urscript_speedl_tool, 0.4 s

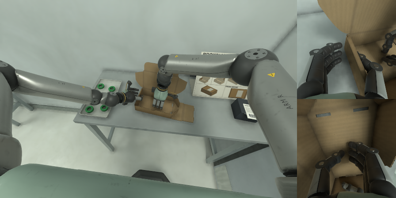R 67 598 438, -6 100 -2, -32 -4 -95, 7, tips 0 -13 145, 23 13 147, 0 12 146, -23 12 146. L -67 578 504, 52 57 64, 80 -6 -60, 27, tips 0 25 145, 23 -20 145, 0 -19 145, -23 -19 145. Base. Camera 620, 0 78 63, 100 0 0

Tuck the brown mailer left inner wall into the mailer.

speedl(in_tool([0.000, 0.000, 0.000, 0.00, 0.00, 0.00]), a=5) # right
rq_move(230) # right
set_thumb([0.000, 0.000, 0.000]) # right
set_index([0.000, 0.000, 0.000]) # right
set_middle([0.000, 0.000, 0.000]) # right
set_ring([0.000, 0.000, 0.000]) # right
speedl(in_tool([0.000, 0.000, 0.000, 0.00, 0.00, 0.00]), a=5) # left
rq_move(244) # left
set_thumb([0.000, 0.002, 0.002]) # left
set_index([0.000, 0.018, -0.005]) # left
set_middle([0.000, 0.018, -0.005]) # left
set_ring([0.000, 0.018, -0.005]) # left
set_base([0.000, 0.000, 0.000])
